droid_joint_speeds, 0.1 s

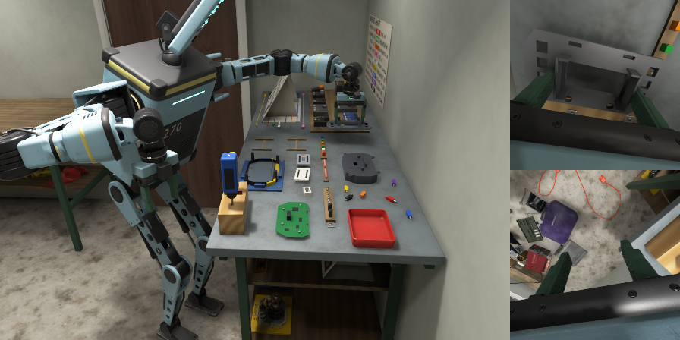R joints 126 84 -91 131 -83 96 -123, 352 -376 144, 1 0 -100, 17 99 0, 70. L joints 124 61 -107 61 -81 84 -70, 551 563 88, 1 -1 -100, -93 -36 0, 98. Torso joints 419. Base. Camera 1019 -985 650, -47 76 -44, 86 51 -4

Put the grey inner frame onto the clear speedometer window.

[0.04, 0.00, 0.04, 0.00, 0.04, 0.04, 0.00, 0.36, 0.38, 0.22, -0.16, 0.99, -0.07, 0.08, 1.41, 0.19, -0.014, 0.000, 0.000, 0.00]
